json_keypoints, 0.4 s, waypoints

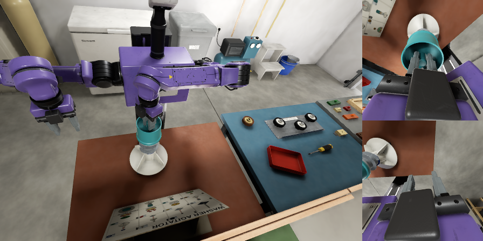R 350 -358 342, 0 0 -100, 13 -99 0, 46. L 351 -87 308, 1 0 -100, -87 -49 0, 21. Base. Camera 761 -153 829, -59 29 -75, 28 95 15
{"right": {"points": [349.5, -358.7, 461.7, 345.7, -325.5, 341.8, 354.0, -391.3, 341.6]}, "left": {"points": [350.3, -86.9, 428.3, 333.1, -97.0, 308.3, 368.8, -77.0, 308.4]}, "base": [0.0, 0.0, 0.000]}

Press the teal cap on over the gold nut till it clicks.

{"right": {"points": [349.6, -358.6, 461.4, 345.8, -325.4, 341.5, 354.1, -391.2, 341.3]}, "left": {"points": [350.4, -87.3, 428.6, 325.3, -101.6, 308.4, 376.7, -72.8, 308.7]}, "base": [0.1, 0.0, 0.000]}
